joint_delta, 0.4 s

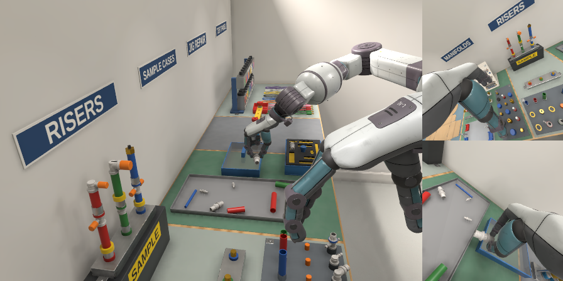R joints 127 78 -113 121 49 -61 63, 662 -428 109, 2 -8 -100, 99 -16 3, 4, tips 21 41 153, 24 75 155, 9 56 79. L joints 89 70 -19 119 78 -106 35, 584 418 445, 0 -1 -100, -100 0 0, 119, tips 21 14 152, 30 -130 154, 6 -130 154. Torso joints 459. Base. Camera 722 761 714, 9 -91 -41, -100 -7 -6

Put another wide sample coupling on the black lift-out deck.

R500643517486709653025496t501510497i501490497m500499501 L501499499500499499499500 B500500500
